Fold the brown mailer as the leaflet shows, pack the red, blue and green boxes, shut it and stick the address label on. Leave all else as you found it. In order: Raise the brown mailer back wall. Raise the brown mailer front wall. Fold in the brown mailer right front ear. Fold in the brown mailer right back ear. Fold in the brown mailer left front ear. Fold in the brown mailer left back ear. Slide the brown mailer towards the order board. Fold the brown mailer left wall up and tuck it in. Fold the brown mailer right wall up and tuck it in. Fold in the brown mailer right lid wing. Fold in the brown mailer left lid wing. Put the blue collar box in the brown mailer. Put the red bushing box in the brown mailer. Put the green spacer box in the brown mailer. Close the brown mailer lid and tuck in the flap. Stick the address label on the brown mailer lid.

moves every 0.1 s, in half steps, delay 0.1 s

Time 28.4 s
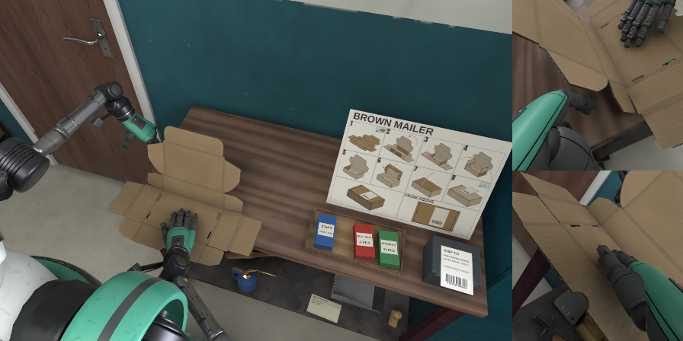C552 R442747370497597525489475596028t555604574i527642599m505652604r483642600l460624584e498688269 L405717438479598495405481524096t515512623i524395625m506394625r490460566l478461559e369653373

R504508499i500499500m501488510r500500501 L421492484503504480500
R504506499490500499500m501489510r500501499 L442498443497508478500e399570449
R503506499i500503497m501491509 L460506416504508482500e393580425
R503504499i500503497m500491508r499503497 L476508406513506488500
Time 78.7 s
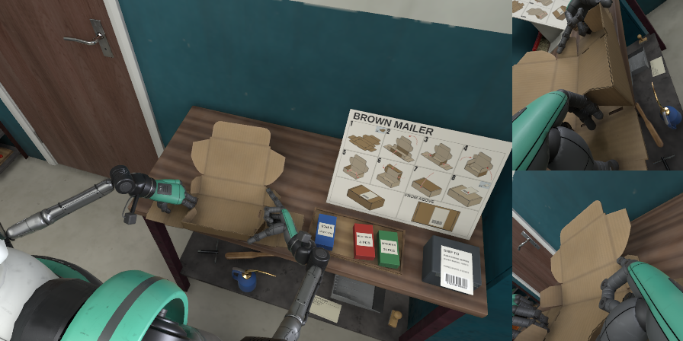C552 R499725382405521525525496597096t515469614i520538569m505650606r490540566l479539560e504684280 L441733395502598518401504490052t517487625i524415626m507423625r490460566l478461560e345686340

R499504504m499504494 L496516499499500502500t500483497i499500500m500508498r500500498l501500498
R496506505497498501500t500501501m498504494 L492528499500498506500t501472494i499507500m499513497r500500497
R491508507497490501500m498504495 L492532499t501472493r500500497l501500497
R490510511497484501500t499501501m498502498 Lt501477495i500509500m500503499r500500497
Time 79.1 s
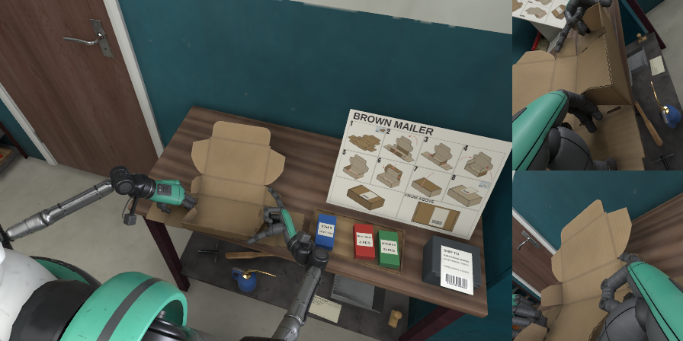C552 R499725382405521524524496597096t515470615i520538569m505655599r490540566l479539560e504684280 L440733394501598518401503490046t516484624i523414625m506431623r490460565l479461558e345686340

R491514514499486502500m498498504 Lt501484497i500507500m500497501r500500497l501500498
R495518509500492500500m499496506 Lt501490499i501505500m500494502r500500497l501500498
R498520506t499495497m500494508 Lt501494499i501503500m500494502r500500497l500500498
R499520504498500499500t498495497m501494507 Lt501496499i501502500m500494501l500500498
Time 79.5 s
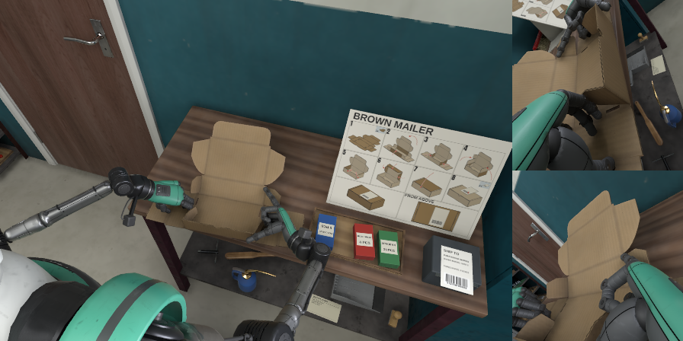C552 R497727383403520516515496599096t516475618i520538569m503655601r490540566l479539560e504682288 L440734394502598518401504489044t514482624i522413625m506432623r490460561l479461555e345686339

R499520504t498494496m501503496 Lt501498500i501501501r500499498l500499498
Ri500499499m501504494 Lt501497500
Rt500498498i499499499 Lt501494500i501502501m500501500r500498499l500499499
Ri499498499m498504494 L496530501t501490499i501504501m500503500l500499499
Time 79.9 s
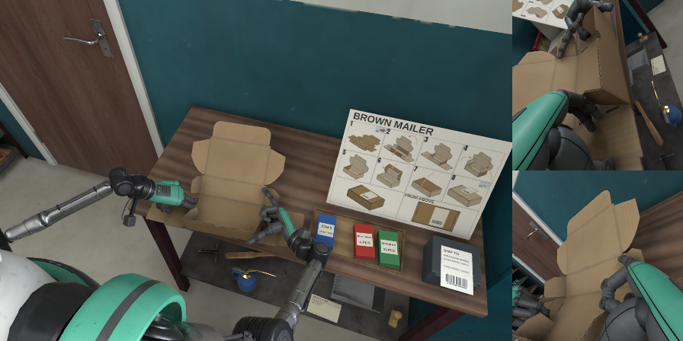C552 R497728383404521516516496599096t514469614i520538569m505653603r490540566l480538559e504682289 L440734394502598519401504489048t514483624i522414625m506426625r490460559l479460553e345686339

Ri499498499m497504495 Lt502487498i501505500m500504499r500499499
R502504505500500500500t500500501m496503497 L502504505500500500500r500499498l500499499
Rm496500500
Ri500499500m497498503 L505504504499500502500l500500499
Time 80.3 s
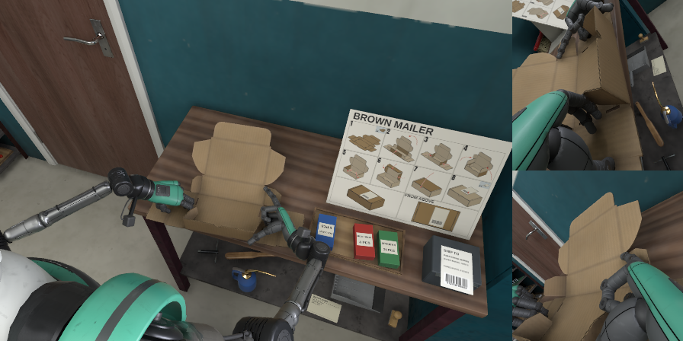C552 R497728384404523516515496599096t514469614i520537568m504656599r490540566l480538559e504682289 L439734394503598518401505489045t514482624i523413625m506429624r490458557l478458552e345686339

R498506499499500504500t499497497i501500501m498495506 Lr499499499
Rt497495497i501502502m500493508 L503504499
R498506499t496497497i501503502m503494506 Lt501491498i500502500m500499500
Rt498499499i501503501m505497502 Lt501495500i500500501m500498501
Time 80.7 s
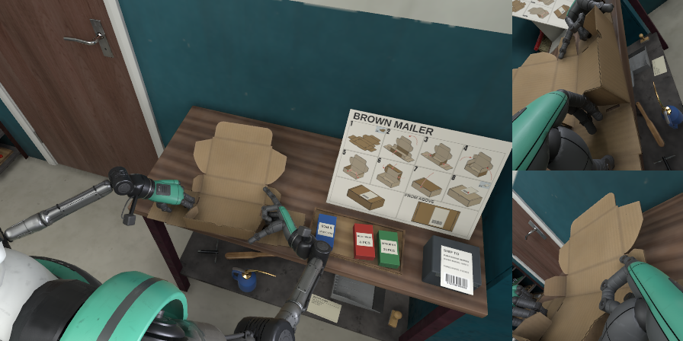C552 R498727384404523516516496599096t513470614i520537568m502651604r490540566l479539559e504682289 L440734395503598518401505489042t515480624i523416625m506430624r490457556l478458551e345686339

Rt497499499i500501500m503502497 Lt501498500i500498500m500496501
Ri499499499m500505495 Lt501500500i500497500m500496501r500500501l501500501
R498508499499500504500t502500500i498497498m497506494 L501510498t501502500r500501502l501501502
R495516496498500506500t503499500i498496498m495505495 L499522497498500506500i501496500m500498500r500501503l501501503
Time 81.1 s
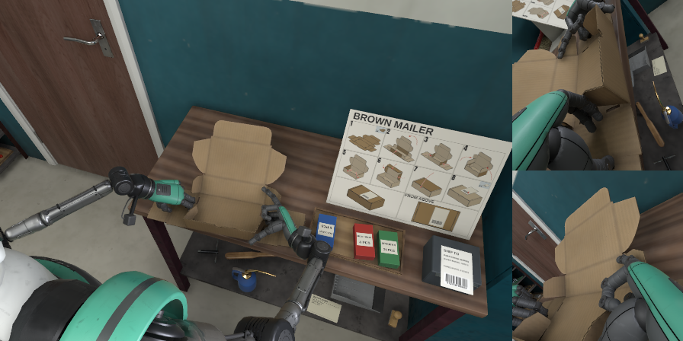C552 R498727384404523516516496599096t510470614i521539569m507650605r490540566l479539559e504682289 L440734395503598518401505489044t514480624i523416625m506426625r490457556l478458551e345686339

R493522495497500508500t503499500i499496497m494505493 L498530495497500509500t501502500r500501503l501501503
Rt502500501m494505494 L497530497t501501500r500501503
Rt501499499i500498498m496503496 Lt501500500i501496501
Rt501496498m499501500 Lt502498500m500501500
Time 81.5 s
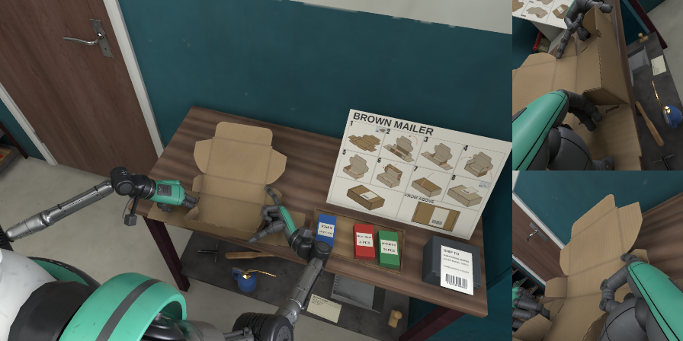C552 R498727384404521516516496599096t513472616i519537568m502656599r490540565l479539559e504681291 L440734395502598518401504489046t514482624i522417625m506424625r490459560l479460555e346686340

Rt500495497m502497504 Li502496501r500500499
Rt496496497m505496505 Lr500499498l500500499
Rt492496495m504501499
Rt491497495i500499499m502504494
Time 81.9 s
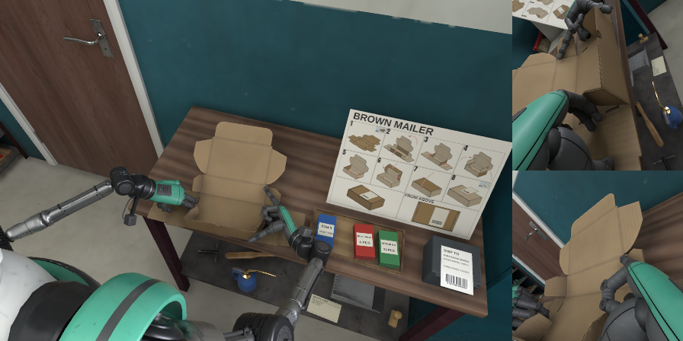C552 R498728384404522516516496599096t513471615i520537568m504652604r490540565l480539559e504681291 L440734395502598518401504489045t513482624i522417625m506425625r490459560l479460555e346686340

R492520493t500499499m499504494
R493518491t506501502m496504494
R496504488497504508500t507500502m495504494 Lt502499500
R499486480497508508500t505501502m494504494
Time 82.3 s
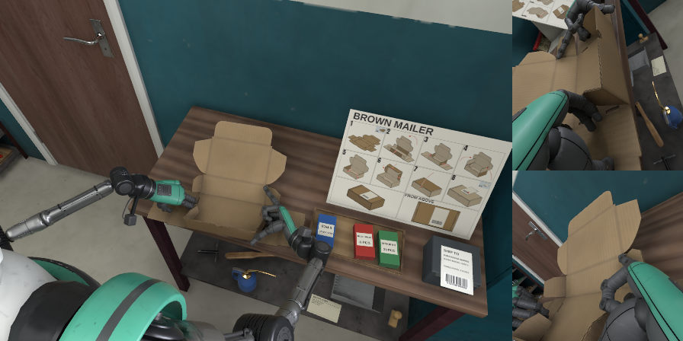C552 R498728384404522516516496599096t509468612i520537568m506654602r490540565l480539559e504681290 L440734395502598518401504489045t513482624i522417625m506425625r490458559l478460554e346686340

R501468475498512506500t503502502m495504494
R505456474499512504500m500504494
R511452474501514503500m503503496 Lr500500501
R518460474501514503500m504502498 L495530496
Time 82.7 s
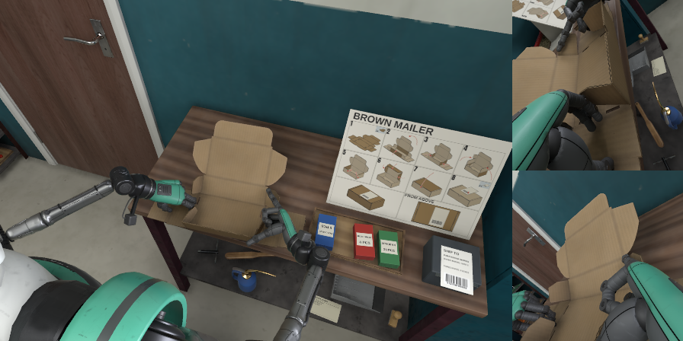C552 R498722380405520522522497598096t514470614i520536567m500656599r490540566l479539560e505684277 L440734395502598518401504490045t513482624i522417625m506425625r490458559l478460554e345686340

R526486480499514502500t500499499
R531516490499512502500m501500500
R521542501m500498503
R504550508
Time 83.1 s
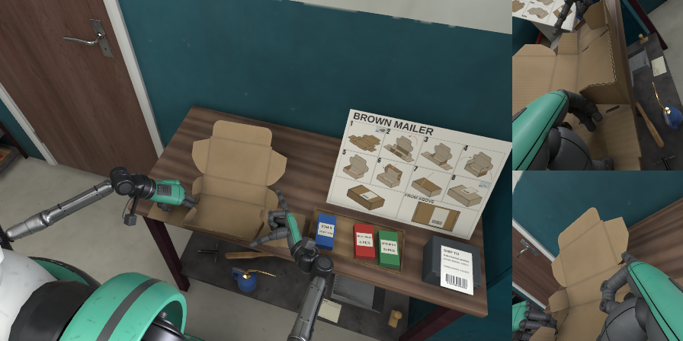C552 R503718375407520531531497595096t514469614i520536567m504657597r490540566l479539560e505683268 L440734395502598518401504489045t513482624i522417625m506425625r490458560l478460554e346686340

R495536509
Rm500500499
hold
hold
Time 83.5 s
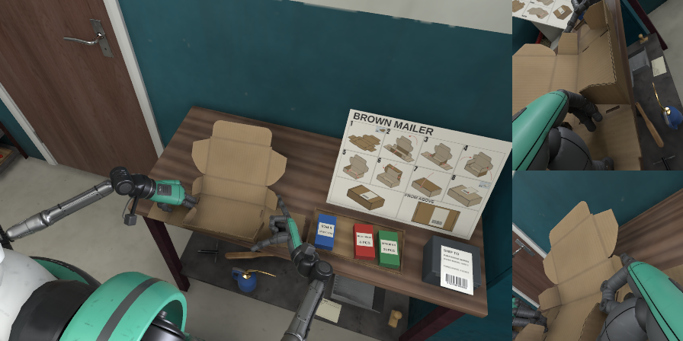C552 R503724376407519532532497595096t514469613i520536567m504655601r490540566l479539560e503685272 L440734395503598518401504489045t513482624i522417625m506425625r490458560l478460554e346686340

Rm500503495
hold
R502504505
R504506506
R502504505
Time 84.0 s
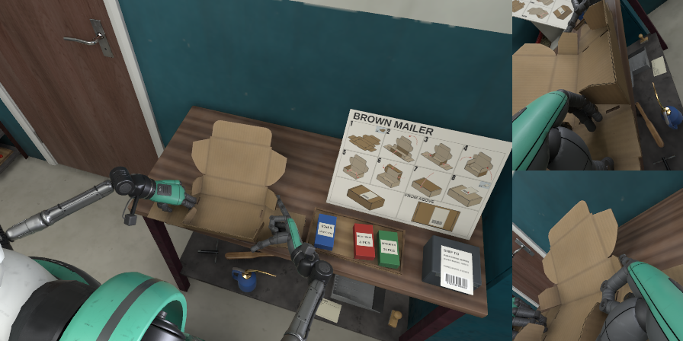C552 R503725376407520532532497595096t514469613i520536567m504654602r490540566l479539560e503685272 L440734395502598518401504489045t513482624i522417625m506425625r490458560l478460554e346686340

hold
hold
R493500491497490497500
R485498482496482492500e522486493
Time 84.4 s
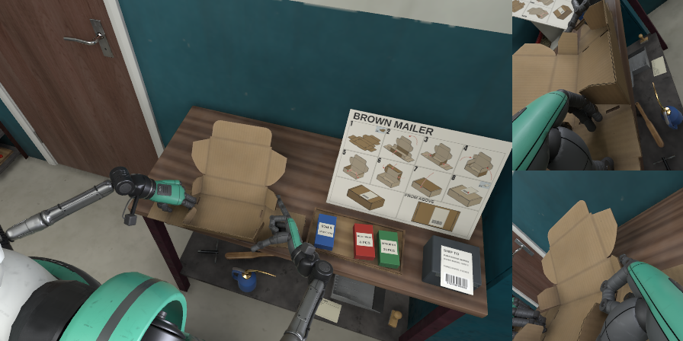C552 R503725376407520531532497595096t514469613i520536567m504654602r490540566l479539560e503685272 L440734395503598518401504489045t513482624i522417625m506425625r490458560l478460554e346686340

R478498486496478494500
R475500499497478497500
R471502509498478499500m501504494
R475504510500482500500
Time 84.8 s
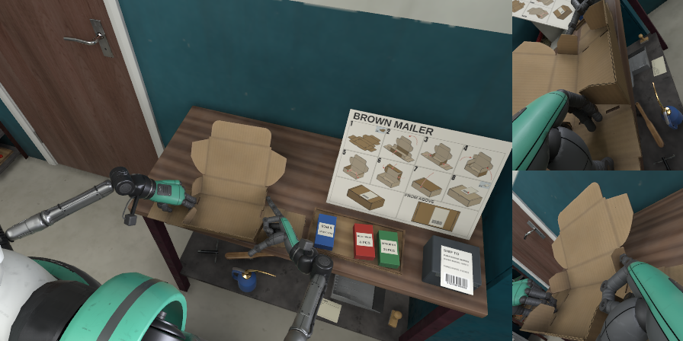C552 R498724374404524517517499599096t514469613i520536567m504655601r490540566l479539560e506683273 L440734395503598518401504489045t513482624i522417625m506425625r490458560l478460554e346686340

R492506510498500499500m501504494
R511508510497522497500m501504494
R524508509496534494500m501504494
R526506509496534494500m500504494
